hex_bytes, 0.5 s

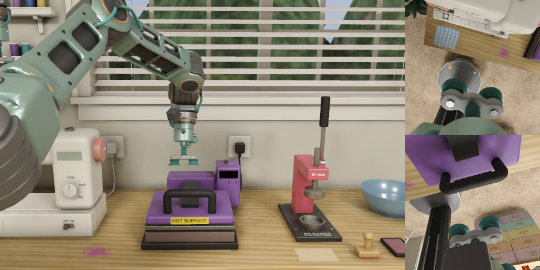R -47 271 882, 1 96 -28, 100 0 2, 40. L -472 27 854, 0 100 0, 100 0 1, 40. Camera 505, 0 21 98, 100 0 0

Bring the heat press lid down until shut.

done
